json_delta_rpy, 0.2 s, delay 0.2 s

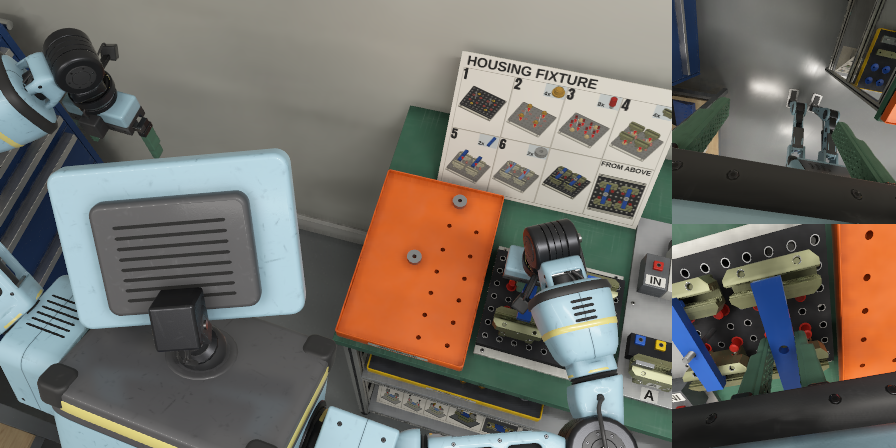R 478 -432 112, 5 -1 -100, -5 100 -1, 24. L 414 293 361, 0 0 -100, 0 -100 0, 110. Base. Camera -37 -343 1294, 40 22 -89, 35 -93 -8

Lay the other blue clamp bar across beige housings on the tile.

{"right": {"position": {"x": -0.2, "y": -0.5, "z": -4.4}, "grip": 0.00}}
